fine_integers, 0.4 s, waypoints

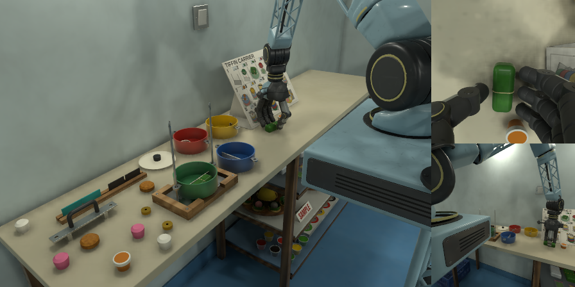R 593 -366 37, 0 0 -100, 98 -18 -1, 41, tips 0 -33 176, 30 30 179, 0 31 178, -30 31 178. Base. Camera -72 759 592, 59 -67 -45, -76 -64 -4
59348,-36622,3683,-24028,-20131,11,4064,0,-3268,17639,3034,3047,17884,0,3126,17836,-3034,3112,17841,0,0,0

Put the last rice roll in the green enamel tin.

59356,-36646,3607,-24043,-20134,4,3230,0,-2718,17639,3034,2447,17884,0,2626,17836,-3034,2612,17841,0,0,1
